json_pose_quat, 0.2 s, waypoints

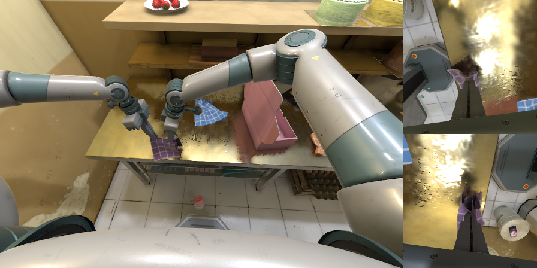R 496 165 106, -6 24 -97, -100 3 7, 3. L 505 244 105, -7 -24 -97, 100 -3 -7, 2. Base. Head 3 54. Camera 129 6 671, 58 3 -81, 5 -100 0
{"right": {"position": [0.496, 0.165, 0.106], "rotation": [0.062, -0.688, 0.715, 0.107], "gripper": 0.003}, "left": {"position": [0.505, 0.244, 0.105], "rotation": [0.063, 0.709, 0.694, -0.112], "gripper": 0.002}, "base": [0.000, 0.000, 0.000], "head": [0.050, 0.948]}

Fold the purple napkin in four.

{"right": {"position": [0.514, 0.165, 0.090], "rotation": [0.045, -0.685, 0.716, 0.127], "gripper": 0.000}, "left": {"position": [0.523, 0.244, 0.090], "rotation": [0.043, 0.706, 0.696, -0.129], "gripper": 0.000}}
